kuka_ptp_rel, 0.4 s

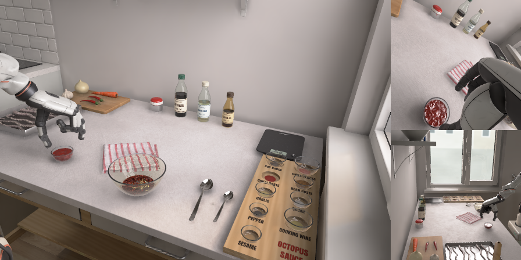R joints -45 -1 108 -63 79 65, 498 259 87, 1 -2 -100, 88 -48 2, 56, tips 21 13 177, 21 119 178, 9 62 105, -14 57 94, -30 56 84. Torso joints 285. Base. Camera -87 -526 568, 81 40 -44, 46 -88 5

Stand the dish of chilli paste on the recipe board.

PTP_REL {A1 -2.06, A2 1.42, A3 -0.60, A4 -0.73, A5 1.21, A6 3.17}
GRIP(55.7)
